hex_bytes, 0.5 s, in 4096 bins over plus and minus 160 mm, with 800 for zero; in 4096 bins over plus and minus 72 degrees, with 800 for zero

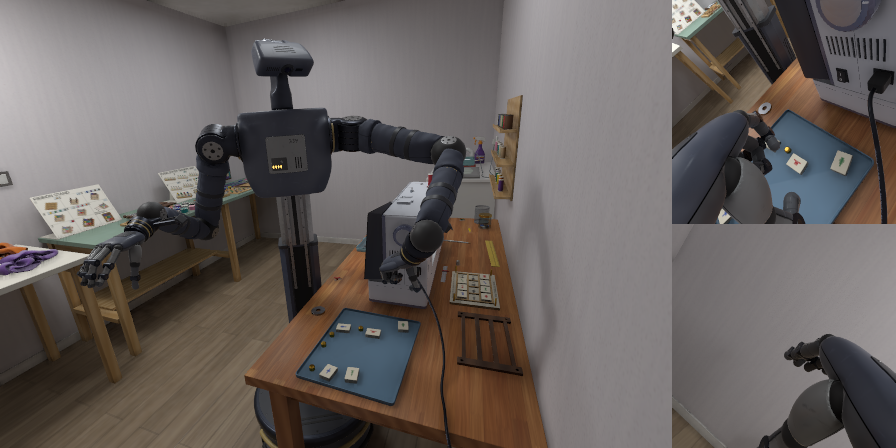R -529 322 674, -5 85 -53, -7 -53 -85, 96, tips 15 -12 123, 21 106 124, 4 106 125, -13 107 122, -28 104 102. L 153 448 800, 12 99 12, 65 2 -76, 32, tips 16 -15 109, 16 -79 108, 6 -44 74, -10 -40 66, -21 -39 60. Base. Camera 644, -2 30 95, 100 7 0

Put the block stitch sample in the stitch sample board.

8008008008008008000008008008008008008008008008008008008008008008006313F5CC38647F750CAAB800800800800800800800800800800800800800800800800800800
